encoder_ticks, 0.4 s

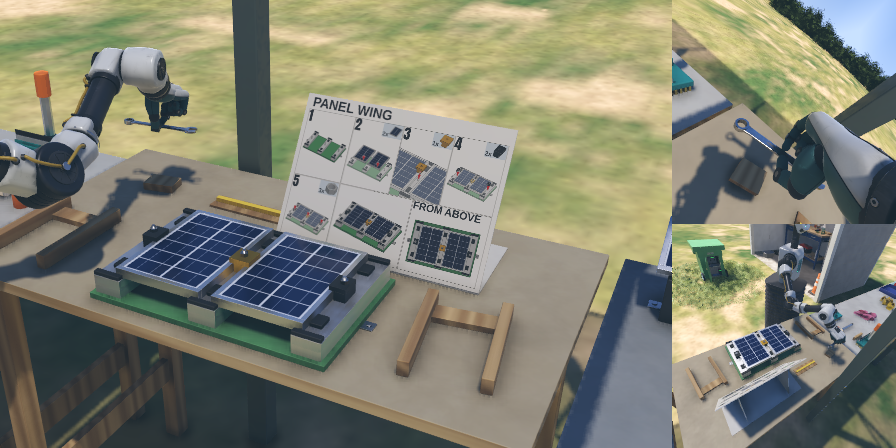R joints 41 41 74 36 -70 5, 601 -539 142, 16 5 -99, 95 -26 14, 2, tips 18 34 107, 18 57 108, 7 45 62, -10 43 56, -22 41 51. Torso joints 340. Base. Camera -1116 -808 811, 88 -6 -47, -5 -100 2
2515,2510,2887,2455,1250,2107,2,18,34,107,18,57,108,7,45,62,-10,43,56,-22,41,51,340,0,0,2048

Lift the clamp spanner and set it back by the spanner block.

2457,2485,2848,2464,1357,2070,0,17,43,102,20,49,103,7,45,63,-10,43,56,-22,41,51,340,0,0,2048
